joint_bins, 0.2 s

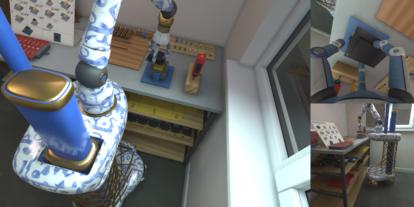R joints 15 24 -15 108 10 55 -30, 430 -177 1002, -7 8 -99, 99 -8 -7, 74, tips 0 -55 147, 36 18 148, -36 18 149. Torso joints 584. Base. Camera -395 -291 1628, 62 6 -78, 22 -97 10

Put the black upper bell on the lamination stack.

137 134 130 126 129 124 108 107 128 128 128 128 128 128 128 128 128 128 128 128 128
